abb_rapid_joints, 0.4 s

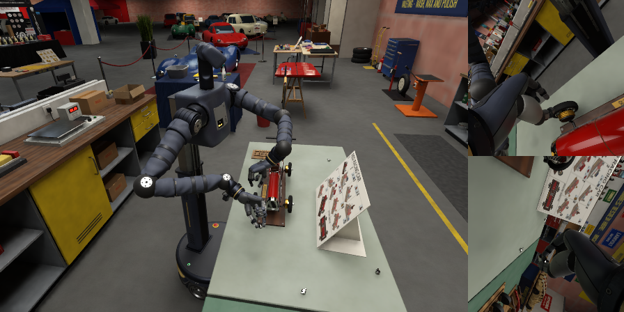R joints -12 65 -21 130 -14 -56 2, 466 -387 152, 54 -71 -45, 75 65 -13, 3, tips 15 35 125, 16 61 126, 7 44 68, -10 41 60, -22 40 55. L joints 72 1 -89 78 115 -75 -99, 364 -148 156, -1 -25 -97, 96 26 -7, 9, tips 15 -30 124, 15 -65 126, 6 -43 74, -10 -40 66, -21 -39 59. Torso joints 814. Base. Camera 700 -1112 892, -37 79 -49, 91 41 -3
T_ROB_R: MoveAbsJ [-11.7,65.3,-20.8,129.5,-13.9,-56.1,1.9], vmax, fine, tool0;
T_ROB_R: g_MoveTo 2.9;
T_ROB_R: Set_thumb [15.1,34.7,124.7];
T_ROB_R: Set_index [15.7,61.5,126.1];
T_ROB_R: Set_middle [6.8,43.6,67.9];
T_ROB_R: Set_ring [-9.6,40.9,60.5];
T_ROB_R: Set_little [-21.6,40.2,54.8];
T_ROB_L: MoveAbsJ [72.4,1.1,-89.4,78.3,114.9,-74.9,-98.7], vmax, fine, tool0;
T_ROB_L: g_MoveTo 9.3;
T_ROB_L: Set_thumb [15.0,-29.7,124.2];
T_ROB_L: Set_index [15.4,-64.7,126.0];
T_ROB_L: Set_middle [6.2,-43.3,73.8];
T_ROB_L: Set_ring [-9.5,-40.5,65.8];
T_ROB_L: Set_little [-21.5,-39.0,59.1];
Set_torso [814.1];
Set_base [0.0,0.0,0.0];

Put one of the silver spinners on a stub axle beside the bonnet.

T_ROB_R: MoveAbsJ [-16.6,70.2,-29.3,133.7,-24.5,-54.5,-10.8], vmax, fine, tool0;
T_ROB_R: g_MoveTo 0.0;
T_ROB_R: Set_thumb [17.1,39.7,123.7];
T_ROB_R: Set_index [16.4,55.2,124.2];
T_ROB_R: Set_middle [6.6,43.5,67.3];
T_ROB_R: Set_little [-21.0,39.9,54.1];
T_ROB_L: Set_thumb [15.2,-30.3,124.2];
T_ROB_L: Set_index [15.3,-64.5,125.9];
T_ROB_L: Set_middle [6.2,-43.2,73.2];
T_ROB_L: Set_ring [-9.5,-40.5,65.2];
T_ROB_L: Set_little [-21.4,-39.0,58.8];
